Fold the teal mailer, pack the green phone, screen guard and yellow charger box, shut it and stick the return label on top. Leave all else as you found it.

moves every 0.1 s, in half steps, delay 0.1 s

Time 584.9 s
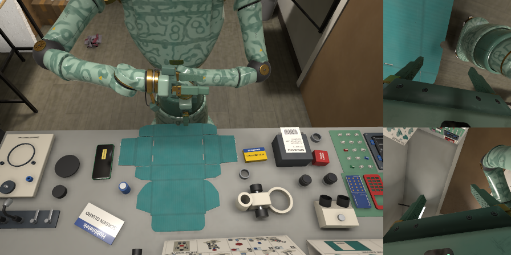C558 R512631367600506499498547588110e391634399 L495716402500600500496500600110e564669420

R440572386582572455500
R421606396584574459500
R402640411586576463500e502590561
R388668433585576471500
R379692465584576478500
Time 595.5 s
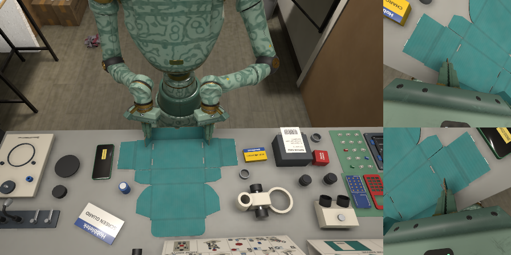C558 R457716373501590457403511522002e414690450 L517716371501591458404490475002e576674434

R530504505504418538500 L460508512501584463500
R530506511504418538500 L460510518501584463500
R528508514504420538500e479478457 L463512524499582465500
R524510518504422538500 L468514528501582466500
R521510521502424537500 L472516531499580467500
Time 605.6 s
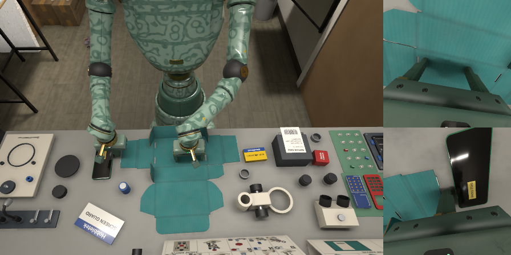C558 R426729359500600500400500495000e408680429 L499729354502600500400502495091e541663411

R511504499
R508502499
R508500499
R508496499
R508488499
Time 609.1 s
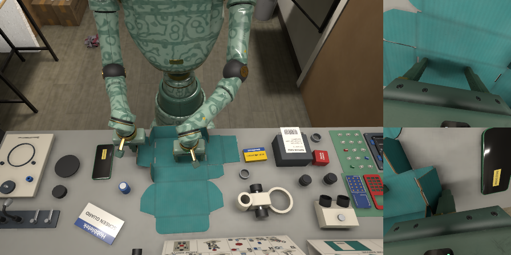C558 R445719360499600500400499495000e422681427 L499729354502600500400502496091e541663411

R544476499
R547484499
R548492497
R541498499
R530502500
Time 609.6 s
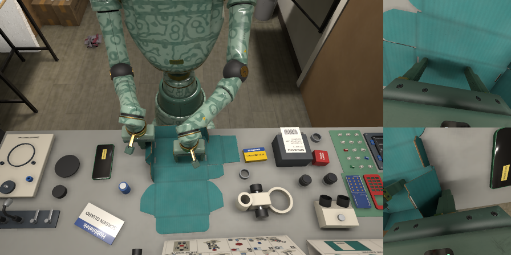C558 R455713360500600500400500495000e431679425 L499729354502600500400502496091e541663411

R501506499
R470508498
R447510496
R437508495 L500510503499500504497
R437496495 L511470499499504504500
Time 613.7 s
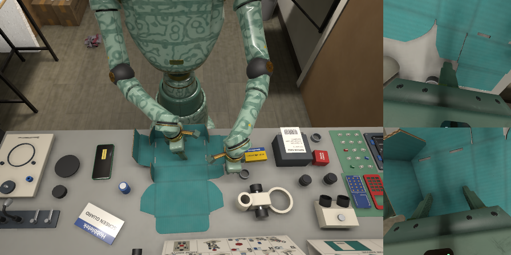C558 R495727364526597501505499400074e433674419 L537729344500600500495500600000e562659411

L490508499
L490506499
L490504499
L489504501
R500512503 L489502501
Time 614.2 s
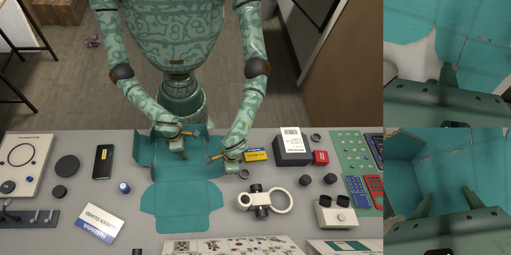C558 R495727364526597501505499400074e433674419 L536730344501600500495500600000e559659410

L489496501
L487490499500500506500
L484480500499500513500
L482474500500502521500
L479472500499502528500
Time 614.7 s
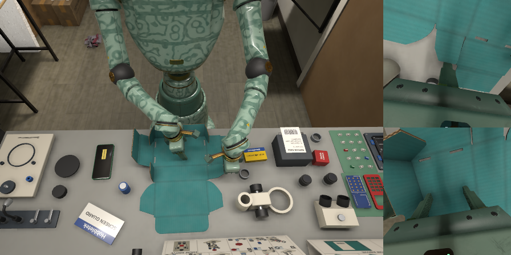C558 R494727364526597501505499400074e433674419 L535727344497600500495500600000e561659411

L474470499499500531500
L469468499499500534500
L467470498499500534500
L467478498499500526500
L467486498500500516500
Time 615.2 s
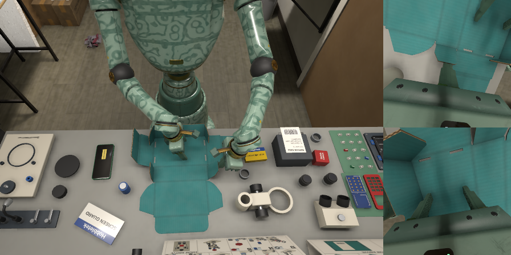C558 R494727364526597501505499400074e433674419 L528720344470595499495500600000e566660413

L462494498499500510500
L454500497499500510500
L454510497499500513500
L457518497499500513500
L462524498499500513500
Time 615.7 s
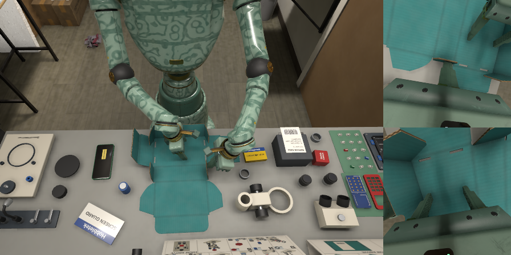C558 R494727364526597501505499400074e433674419 L518720343460592498495500600000e562662413

L467528498499500510500
L479532497500500506500
L486530498
L493522499
L497514500
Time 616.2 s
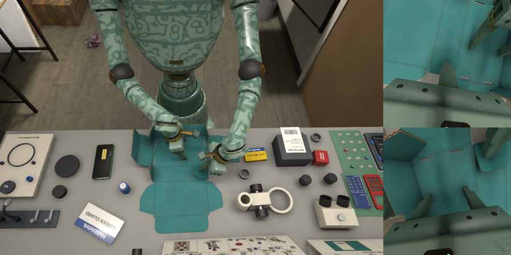C558 R494727364526597501505499400074e433674419 L511727343454589498496500600000e555663412

L501496501500500497500
L507480501500500494500
L518464500502500486500
L531456501501500477500
L543456500501500469500
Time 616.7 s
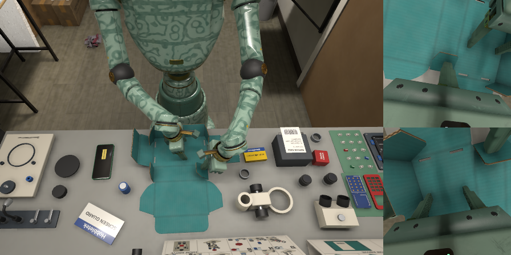C558 R494727364526597501505499400074e433674419 L513723343461592498496500600000e557662412

L552460501502500464500e526472486
L555460501502500464500
L548460500502500467540
L517460493501500474540
L484464488502500483540
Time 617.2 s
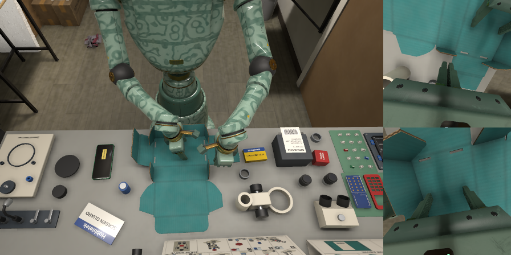C558 R494727364526597501505499400074e433674419 L525712344490600499495501600019e563656409

L465484501502500486540
L467508516502500489540
L480512517501500493525
hold
hold
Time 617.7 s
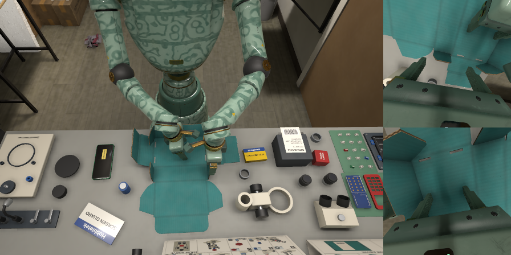C558 R494727364526597501505499400074e433674419 L519710345500600500495500600098e557654406

hold
hold
L500502497
hold
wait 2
L498532496500502500500
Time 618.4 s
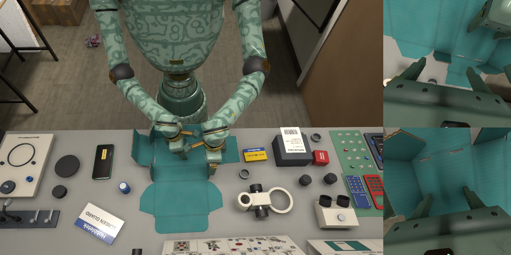C558 R494727364526597501505499400074e433674419 L519710345500600500495500600098e557654406

L497560495
L497562500
L498542506
L501522511500500500500
L502504513
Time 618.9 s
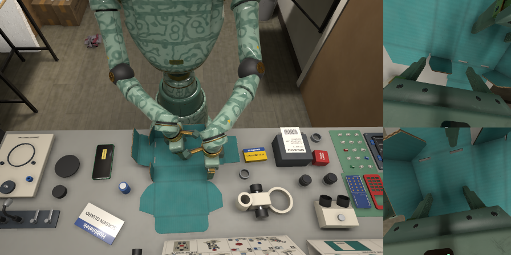C558 R494727364526597501505499400074e433674419 L518722345500600500496500600098e553657407

L501490511503500500500
L499482513507502501500
L498478517510502501500
L500478524510502501500
L500478530511504499500
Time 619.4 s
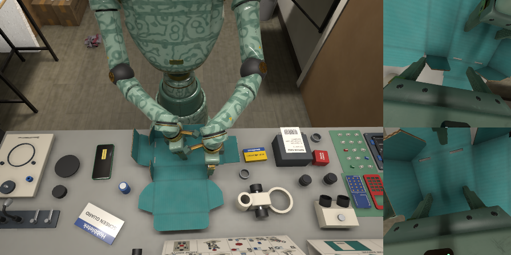C558 R495727364526597501505499400074e433674419 L518717349500600504497496600099e555657408

L501482535514506499500
L500488540514506499500
L501492544516506500500
L501500547
L500506545
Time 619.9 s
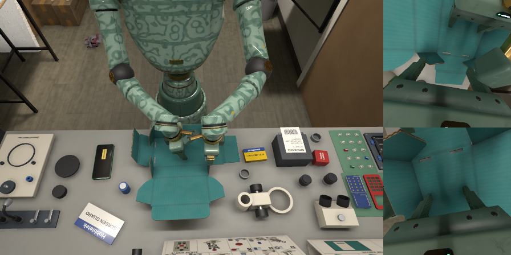C558 R495727364526597501505499400074e433674419 L518711356500599511501489599099e560657409

L500514543
L500520540506500500497
L499524534503500500500
L500526530501500501496
L501528520500502500500
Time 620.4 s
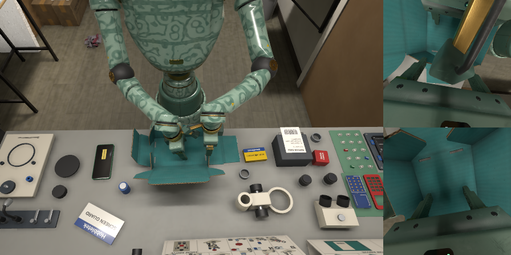C558 R495727364526597501505499400074e433674419 L518712365500600507501493600093e566660413

L501528511499502499492
L502526504
L501524501504502501487
L501526499504504501500
L501524499503504500493
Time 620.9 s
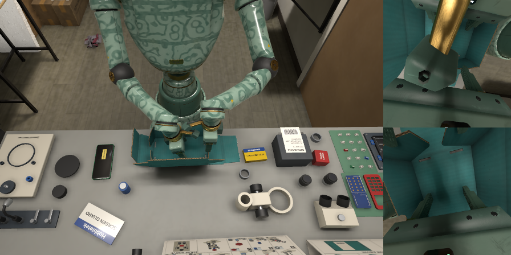C558 R495727364526597501505499400074e433674419 L517713366500600503502497600071e569663416

L501524499
hold
hold
L501518501503500500500
L500516500500500500494
L501518501506502500500
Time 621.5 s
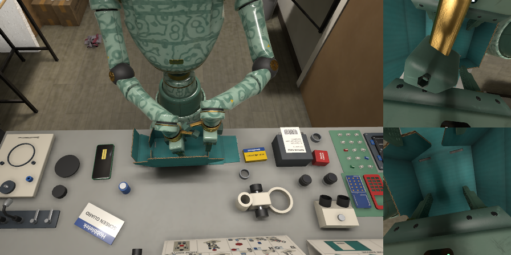C558 R495727364526597501505499400074e433674419 L518714366500600501503499600057e568663416

L500520503511506499487
L500524506520508499500
L500522506523508499495
L500520503517506499500
hold
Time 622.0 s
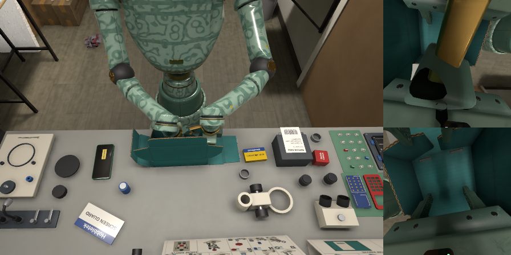C558 R495727364526597501505499400074e433674419 L517716367501599513508487599037e565662414

L501516499503500500500
hold
hold
R498462506
R491414510501502501495
R469388510503518503500
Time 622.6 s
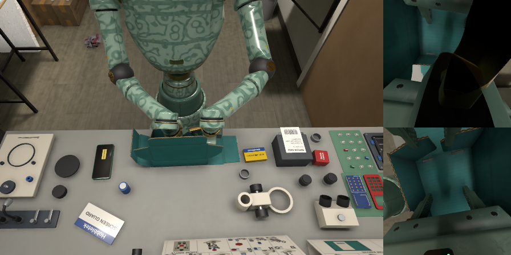C558 R494721365526597501505500400074e432675419 L517716367501599515508485599037e565661413

R447394512506536505494
R428414509507548507500
R419434504508556509500
R419458498509564511500
R424478492512570511495e432476480
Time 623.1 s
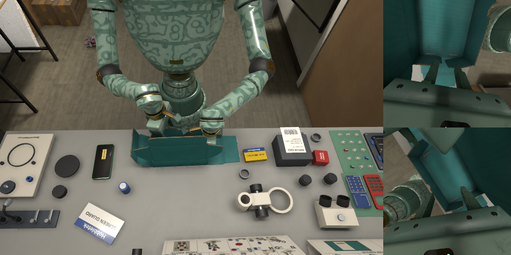C558 R478698368521598496467503406064e421674418 L517716367501599515509485599037e565661413

R426492488512572511500e432472483
R424498486509572511497e438474488
R424498486509572511500e446476492
R426500488510572509497e448474492
R427498486510570509500e451470492
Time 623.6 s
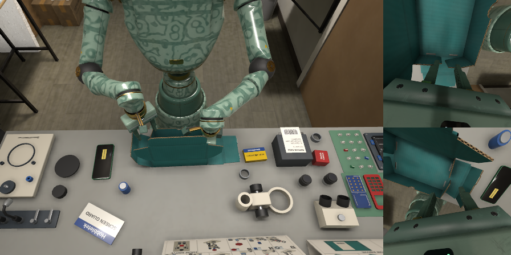C558 R458697365509600495415505447053e405668415 L517716367501599515509485599037e565661413

R426500488509568511500e454472494
R420502485508556509500e453476501
R415510484506538505500e455486511
R428532482503520503500e476508521
R449558485501506501510e499530528
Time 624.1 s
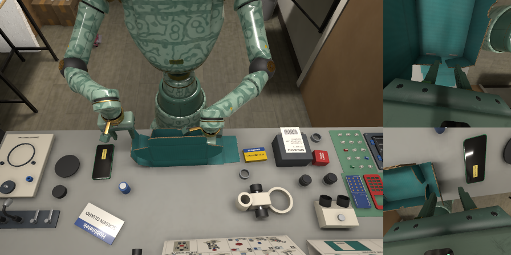C558 R437698362501600499400501494053e392662415 L517716367501599515509485599037e565661413

R480568490 L501516499500500500500
R503562497499498501493 L501516499497500500497
R524534500 L501518499496502499500
R540506500 L501518499496504499500
R549488498500500500500 L503518497496504502500
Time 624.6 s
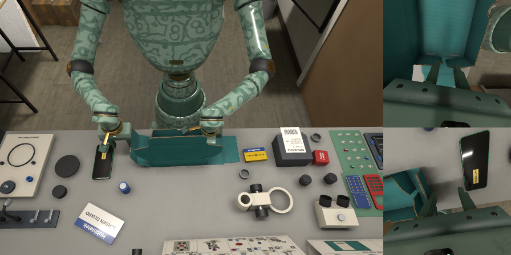C558 R436711360500600500400500495052e395669420 L517716367501599512509488599033e565662414

R557482499 L501518496496504502496
R559486499 L503518497
R558494501497500500500e538506491 L501516499499502499500
R557502499479500500500
R555508498459500498497
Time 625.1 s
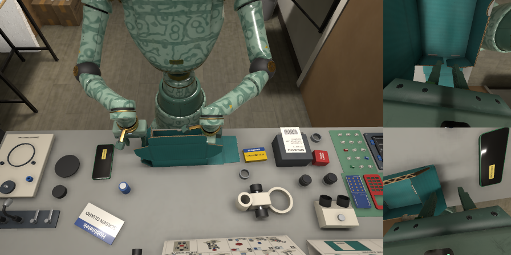C558 R450707361500600497400500495052e403668415 L517716366501600509512491599028e566662414

R549512498449498498500
R542516497445498496496
R534522498443500498500
R527526497443500498494
R519530493452498497500
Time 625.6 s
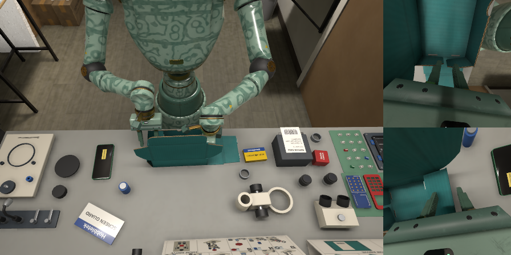C558 R462710360502587451400500496040e403678427 L517716366501600509512491599028e565662414

R515532489464498498492
R510534485482498500500
R506536481494498500494
R497530476
R496528478500500500495e499492486
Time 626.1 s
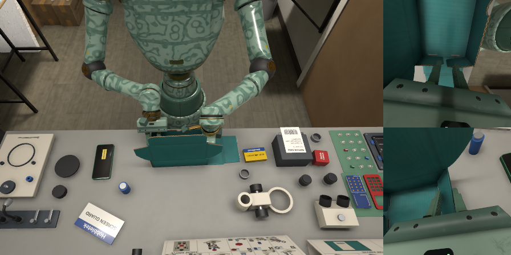C558 R465718357504574433400500495027e401680432 L517716366501600509512491599028e565662414

R496526478
R494532479501500501495
R495534485
R501496501500500500500 L501502496500500500500
hold
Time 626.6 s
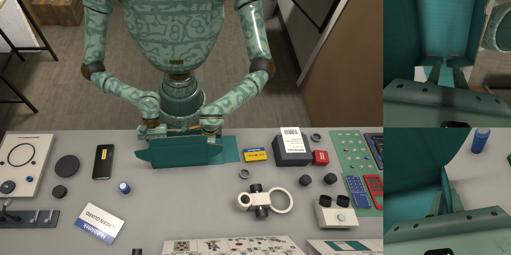C558 R465723354505575434400501494020e401679430 L517716366501600509512491599029e565662414

R501488501
hold
L499504501
R500504497
R498512490499502501500 L499508501
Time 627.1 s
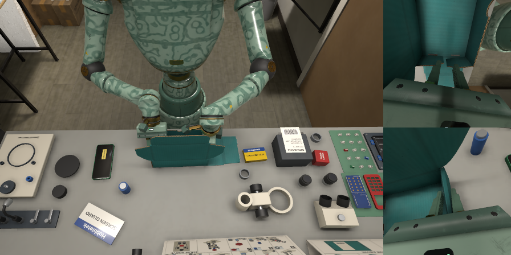C558 R465721354505574433400501494019e401679430 L517716365501600509512491599029e566662414

R498518487 L501510501
R498522490499500501500
R497524495500500503500 L501510501
R497526497
R497522497
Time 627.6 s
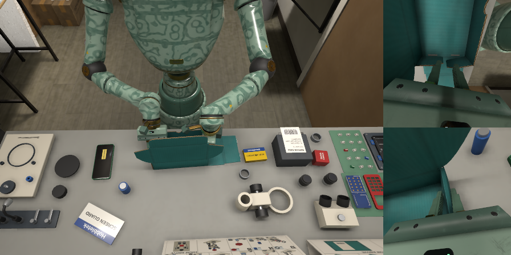C558 R465723353504574433400500494020e402679430 L517716365501600508512492599029e565662414

R498510496
R497502495497500500492
R495500493
R494500495496500502490
R494500495496502502492
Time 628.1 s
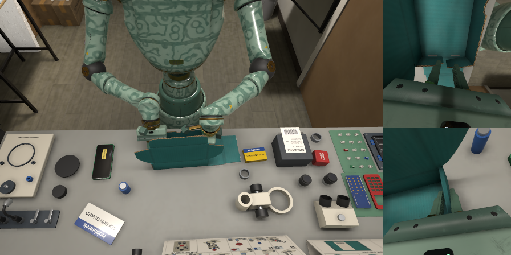C558 R464723352504575434400501494013e402679430 L517716365501600509512491599029e565662414

R496500496496502502494
R496500496495504503495
R496500496495504503495e503498497
R498500496495504503495
R498500496
